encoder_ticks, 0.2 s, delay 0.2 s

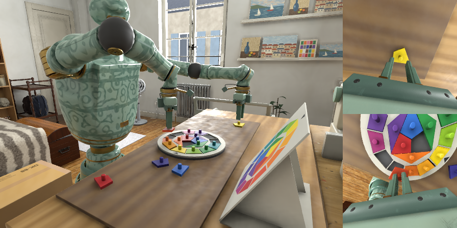R joints 116 12 -114 111 120 -79 80, 405 -16 880, 0 0 -100, 59 -81 0, 11. L joints 88 35 -75 59 113 -109 49, 633 312 859, 0 -1 -100, 15 99 -1, 32. Torso joints 253. Base. Camera 782 -724 1143, -44 86 -26, 89 46 -1
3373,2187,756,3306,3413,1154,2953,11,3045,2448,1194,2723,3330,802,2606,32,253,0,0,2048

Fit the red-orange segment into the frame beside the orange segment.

3374,2154,738,3282,3405,1184,3066,0,3042,2448,1194,2724,3325,806,2606,32,253,0,0,2048
